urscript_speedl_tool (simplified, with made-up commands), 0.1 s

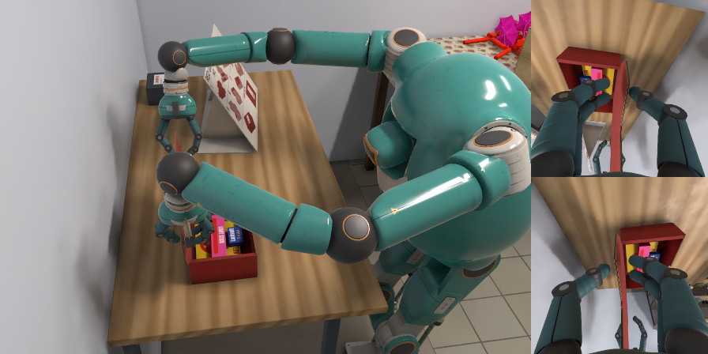R -216 720 1012, 2 94 -33, 100 1 9, 26, tips 0 -22 146, 12 21 147, -12 21 147. L -165 721 714, -8 95 32, -97 -1 -23, 26, tips 0 22 146, 12 -21 147, -12 -20 147. Base. Camera 915, 0 62 78, 100 0 0

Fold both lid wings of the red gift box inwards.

right: speedl(in_tool([0.000, 0.000, 0.000, 0.00, 0.00, 0.00]), a=5)
right: rq_move(222)
right: set_thumb([0.000, 0.000, 0.000])
right: set_index([0.000, -0.010, 0.000])
right: set_middle([0.000, -0.010, 0.000])
left: speedl(in_tool([0.000, 0.000, 0.000, 0.00, 0.00, 0.00]), a=5)
left: rq_move(225)
left: set_thumb([0.000, -0.010, 0.000])
left: set_index([0.000, 0.010, 0.000])
left: set_middle([0.000, 0.010, 0.000])
set_base([0.000, 0.000, 0.00])
